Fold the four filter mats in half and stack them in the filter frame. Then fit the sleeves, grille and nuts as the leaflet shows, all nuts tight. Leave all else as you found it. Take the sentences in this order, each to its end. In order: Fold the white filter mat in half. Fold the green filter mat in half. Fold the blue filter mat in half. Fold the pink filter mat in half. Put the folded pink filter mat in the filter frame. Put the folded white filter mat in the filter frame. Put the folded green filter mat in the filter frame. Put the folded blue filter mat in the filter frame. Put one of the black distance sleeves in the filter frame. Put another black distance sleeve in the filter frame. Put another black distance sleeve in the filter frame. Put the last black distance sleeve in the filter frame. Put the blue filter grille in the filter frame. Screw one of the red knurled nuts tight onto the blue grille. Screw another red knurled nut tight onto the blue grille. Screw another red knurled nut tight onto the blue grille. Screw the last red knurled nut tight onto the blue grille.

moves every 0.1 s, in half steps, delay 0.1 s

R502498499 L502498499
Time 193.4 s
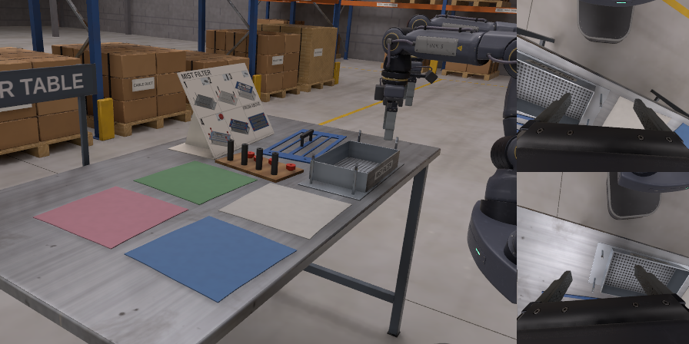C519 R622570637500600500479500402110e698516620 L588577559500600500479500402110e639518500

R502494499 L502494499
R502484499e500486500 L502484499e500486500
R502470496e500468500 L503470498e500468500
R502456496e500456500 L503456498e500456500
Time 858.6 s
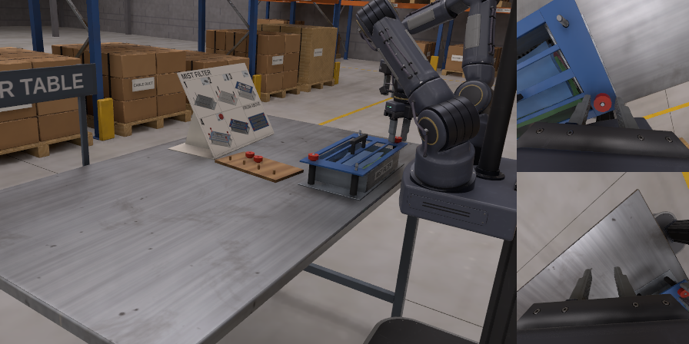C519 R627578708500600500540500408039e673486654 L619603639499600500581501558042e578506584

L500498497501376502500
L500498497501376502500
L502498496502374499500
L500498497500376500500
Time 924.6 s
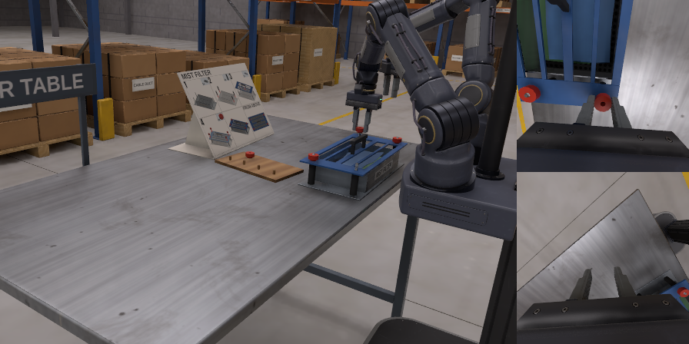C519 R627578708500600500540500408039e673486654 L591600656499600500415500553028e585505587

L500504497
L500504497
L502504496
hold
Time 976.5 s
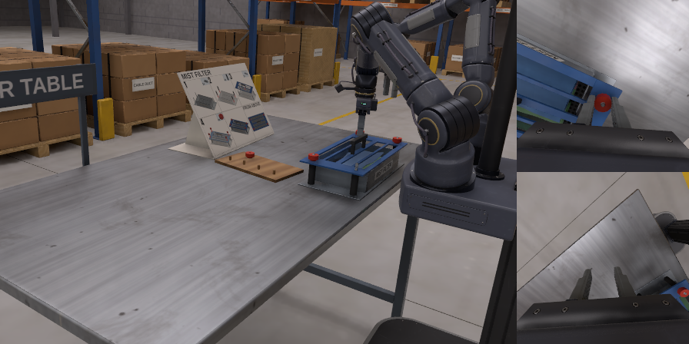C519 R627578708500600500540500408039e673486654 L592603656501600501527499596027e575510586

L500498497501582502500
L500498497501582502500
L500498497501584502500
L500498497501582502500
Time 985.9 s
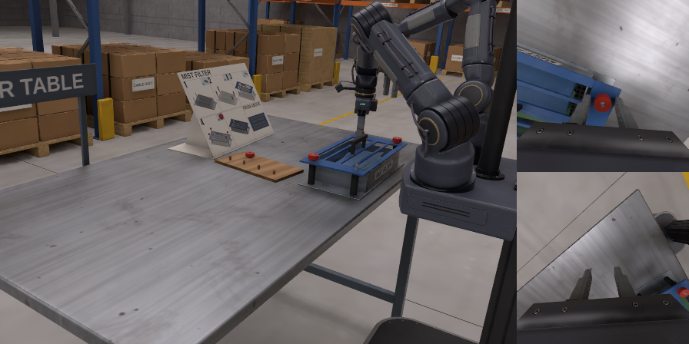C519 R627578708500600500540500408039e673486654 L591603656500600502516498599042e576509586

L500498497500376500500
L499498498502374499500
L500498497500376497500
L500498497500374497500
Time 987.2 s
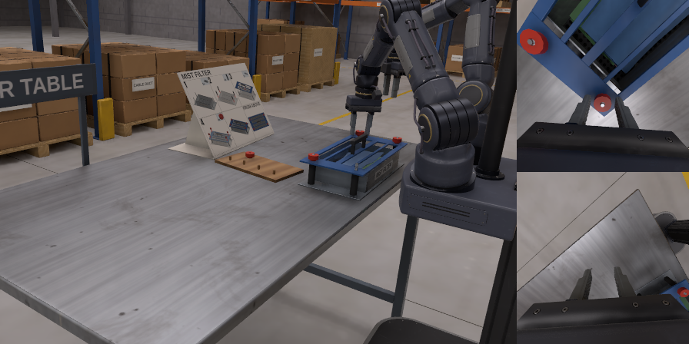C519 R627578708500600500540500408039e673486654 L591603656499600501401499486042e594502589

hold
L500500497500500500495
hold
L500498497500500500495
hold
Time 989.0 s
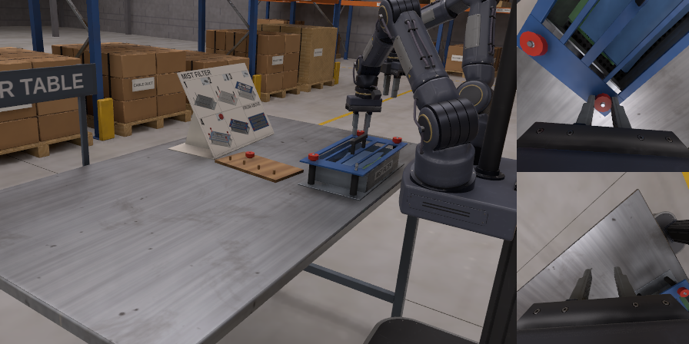C519 R627578708500600500540500408039e673486654 L591603656499600501400499492027e593503589

L500500497500580503500
L500500497500584503500
L500500497500582503500
L500498497501582502500
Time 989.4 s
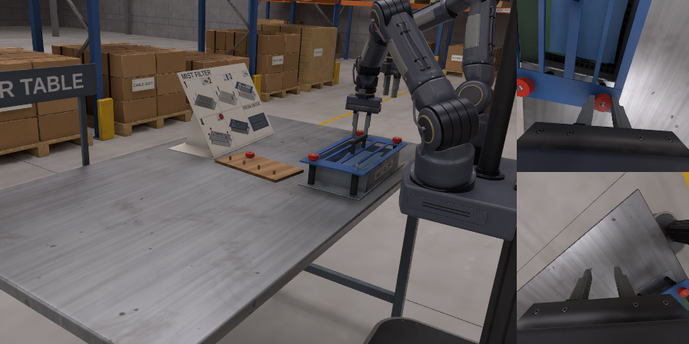C519 R627578708500600500540500408039e673486654 L591603656499600502412499547027e588504588

L500498497501584502500
L500498497501584502500
L500498497500480500504
L502498499500446500504
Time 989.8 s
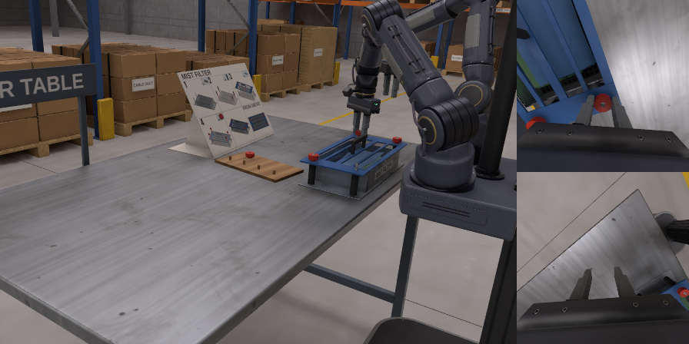C519 R627578708500600500540500408039e673486654 L591603656500600502448498585030e582506587

hold
L502498499503498500504
hold
L500498497500500500515
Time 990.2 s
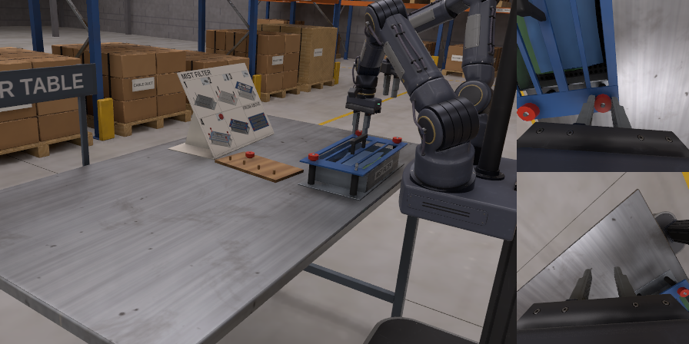C519 R627578708500600500540500408039e673486654 L591603656499600502428498570027e584505587

hold
hold
hold
hold
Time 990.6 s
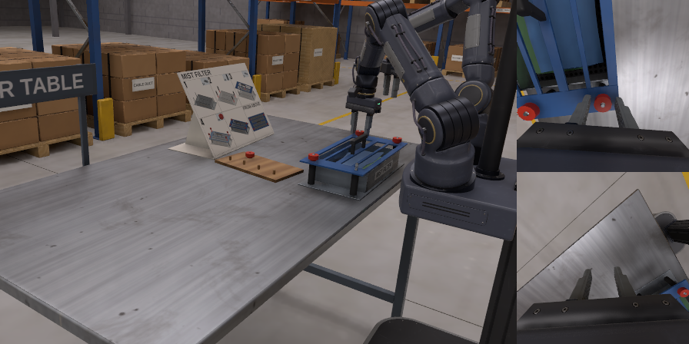C519 R627578708500600500540500408039e673486654 L591603656499600501428499570042e584505587

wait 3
L500500497500468500500
L502500499500422500500
L502498499502392499500
L502496499502384499500
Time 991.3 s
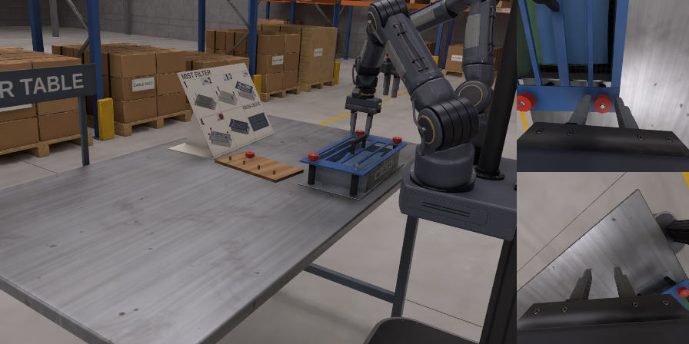C519 R627578708500600500540500408039e673486654 L591604656499600501413499550042e587505588

L500498497500386497500
L500498497500418497500
L500498497500460500500
hold
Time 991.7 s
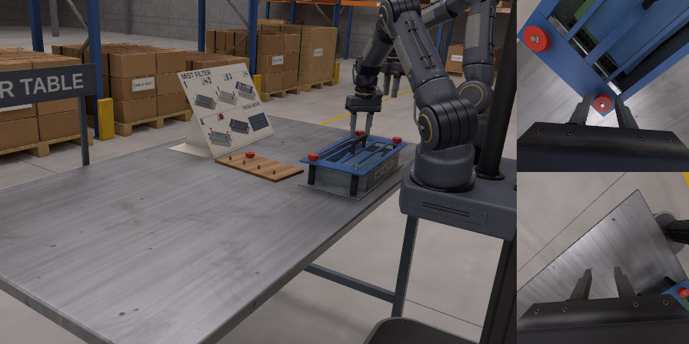C519 R627578708500600500540500408039e673486654 L591603656500600501403500477042e594503589

hold
hold
L500500497500500500495
hold
L500498497500500500495
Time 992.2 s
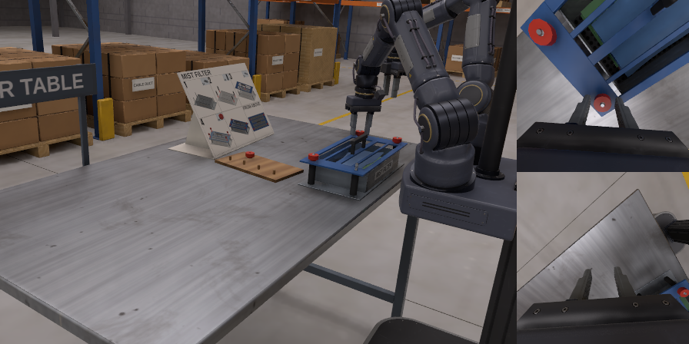C519 R627578708500600500540500408039e673486654 L591603656499600501404500473042e594502589

hold
L502498499500500500495
hold
L500500497500500500495
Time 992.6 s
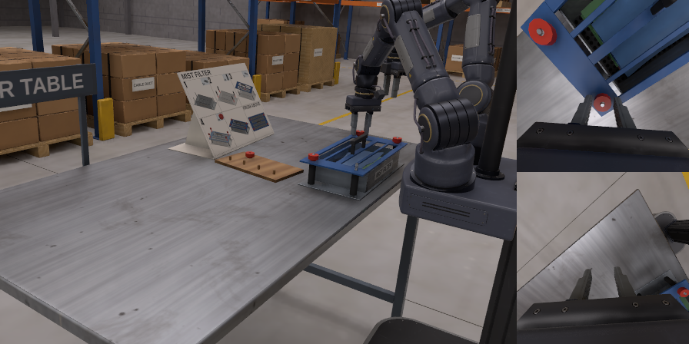C519 R627578708500600500540500408039e673486654 L591603656499600501404500473037e594502589

hold
L500498497500500500495
hold
L500498497502500499495
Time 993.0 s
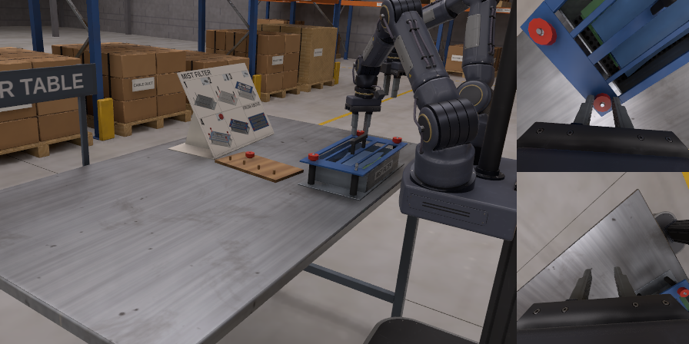C519 R627578708500600500540500408039e673486654 L591603656500600500404500472032e594503589

L500500497500500500495
hold
L500500497500500500495
L500500497501500502504
hold
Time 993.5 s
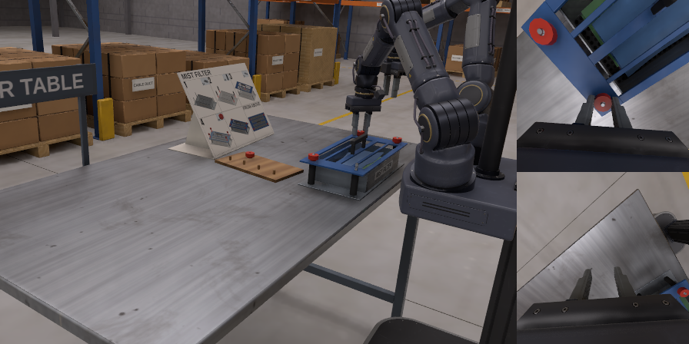C519 R627578708500600500540500408039e673486654 L591603656500600500404500473029e594503589

L500498497500500500500
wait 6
L500498497500502500500
L500498497500512500500
L500498497500520500500
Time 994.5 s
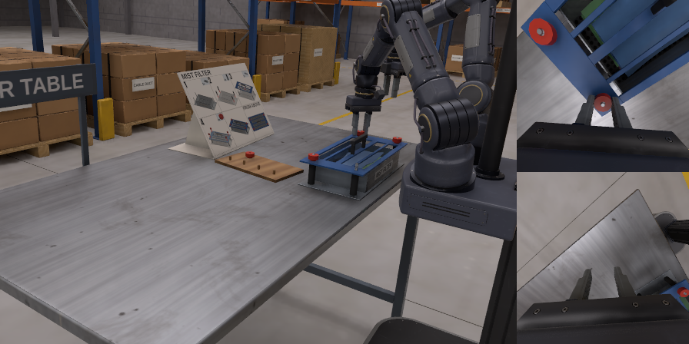C519 R627578708500600500540500408039e673486654 L591603656500600501404500473029e594503589

L500498497500522500500
L500498497501522502500
L500500497501524502500
L501500494500524500500
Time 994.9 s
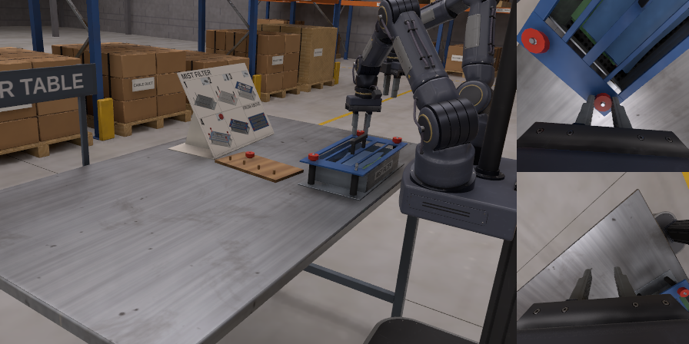C519 R627578708500600500540500408039e673486654 L591603656499600501401500487029e593503589

L500498497500500500500
L500498497500490500504
hold
hold
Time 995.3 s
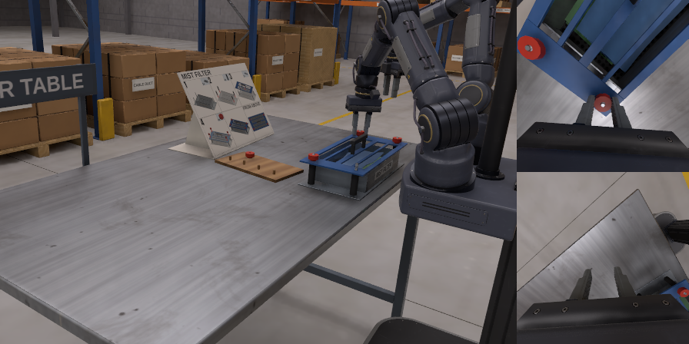C519 R627578708500600500540500408039e673486654 L591603656499600501400500493028e592503589

hold
L500498497500500500515
hold
hold
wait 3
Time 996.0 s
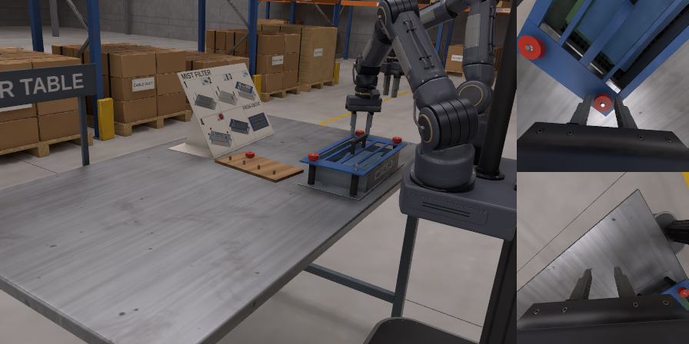C519 R627578708500600500540500408039e673486654 L591603656500600501400500493043e592503589

hold
L500500497500486500500
L500500497500446500500
L502498496502408499500
L503498498502392499500
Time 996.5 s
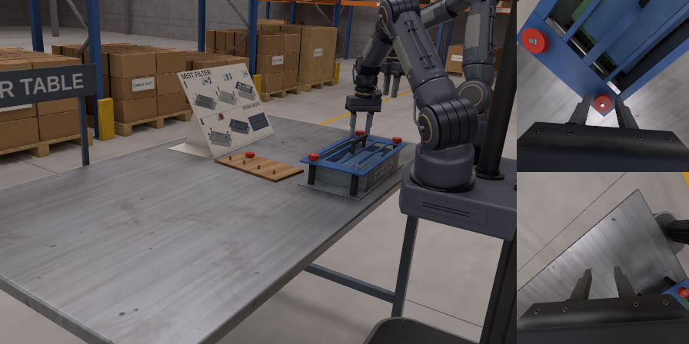C519 R627578708500600500540500408039e673486654 L591603656499600500403500476043e594503589

L500498497502388499500
L502498499502386499500
L500498497500402497500
L500498497499440498500
